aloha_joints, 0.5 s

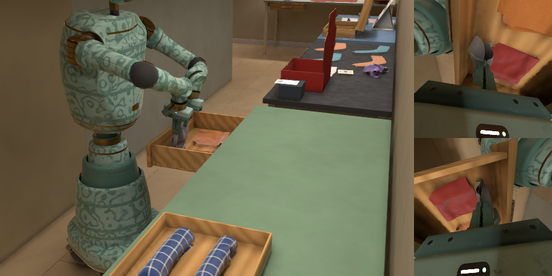R joints 93 22 -113 110 -110 68 158, 353 -33 807, -20 18 -96, -98 0 21, 3. L joints 58 29 -73 113 105 -111 22, 353 61 807, -20 -18 -96, 98 -2 -20, 3. Torso joints 287. Base. Camera 1078 -1699 1512, -31 87 -38, 94 33 0
[1.015, 0.514, -1.274, 1.972, 1.830, -1.930, 0.389, 0.03, 1.628, 0.390, -1.979, 1.919, -1.925, 1.187, 2.756, 0.03, 0.287, 0.000, 0.000, 0.000]

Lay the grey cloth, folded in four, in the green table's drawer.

[0.999, 0.480, -1.250, 1.837, 1.797, -1.904, 0.268, 0.02, 1.589, 0.369, -1.980, 1.782, -1.885, 1.175, 2.639, 0.01, 0.287, 0.000, 0.000, 0.000]
